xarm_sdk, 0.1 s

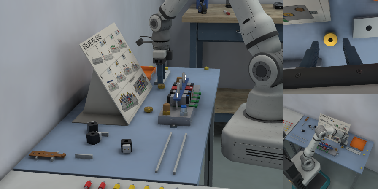R 512 -169 44, -1 0 -100, 22 -98 0, 44. Camera -178 1516 566, 40 -86 -31, -91 -41 -2
arm.set_servo_cartesian([512.3, -169.2, 44.3, -179.8, 0.3, 12.6])
arm.set_gripper_position(341)

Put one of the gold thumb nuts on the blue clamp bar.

arm.set_servo_cartesian([512.4, -169.2, 36.1, -179.8, 0.3, 12.5])
